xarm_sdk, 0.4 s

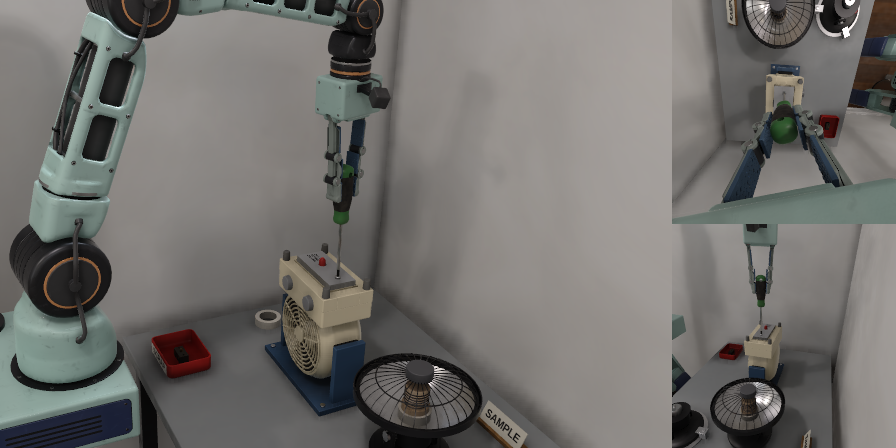R 490 61 399, 1 -1 -100, -94 -33 0, 31. Base. Camera -111 -945 841, 47 79 -40, 87 -48 7
arm.set_servo_cartesian([490.0, 60.8, 398.7, -179.8, -0.7, -70.5])
arm.set_gripper_position(190)
base.move(0.0, 0.0, 0.0)

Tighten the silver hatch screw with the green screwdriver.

arm.set_servo_cartesian([493.4, 60.8, 394.6, -180.1, -0.4, -124.1])
arm.set_gripper_position(134)
base.move(-0.1, 0.0, 0.0)
